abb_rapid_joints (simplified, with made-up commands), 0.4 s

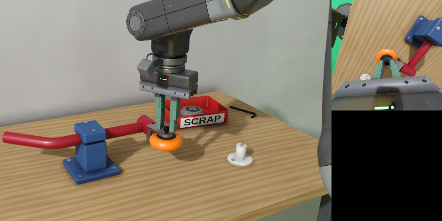R joints -22 24 86 0 70 -106, 503 111 118, 0 0 -100, 79 62 0, 19. Torso joints 380. Base. Camera -215 488 476, 82 -43 -37, -45 -89 4
MoveAbsJ [-22.2,24.3,85.9,0.0,70.0,-105.8], v10, fine, tool0;
g_MoveTo 19.4;
Set_torso [379.9];
Set_base [0.0,0.0,0.0];

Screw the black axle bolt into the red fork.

MoveAbsJ [-22.3,24.1,86.2,0.0,69.6,-147.5], v10, fine, tool0;
g_MoveTo 0.4;
Set_base [0.0,0.1,0.0];
